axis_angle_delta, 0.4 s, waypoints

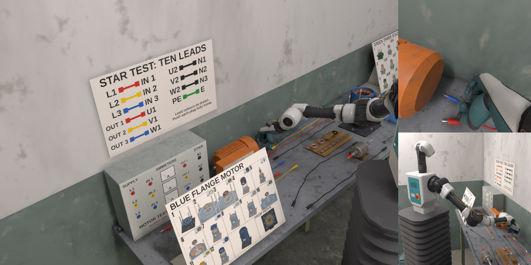R 478 -542 27, 21 21 -96, 69 -72 0, 10, tips 17 29 106, 18 65 108, 7 43 74, -10 40 66, -21 39 60. Base. Camera 350 890 1004, 25 -82 -52, -97 -23 -9

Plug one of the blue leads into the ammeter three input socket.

position: 2.0 2.0 -2.0; rotation: -0.53 -0.32 -0.78 0.6; gripper: 1.1; thumb: 0.0 -0.1 0.0; index: 0.0 0.0 0.0; middle: 0.0 0.0 0.0; ring: 0.0 0.0 0.0; little: 0.0 0.0 0.0
base: 0.0 0.0 0.0
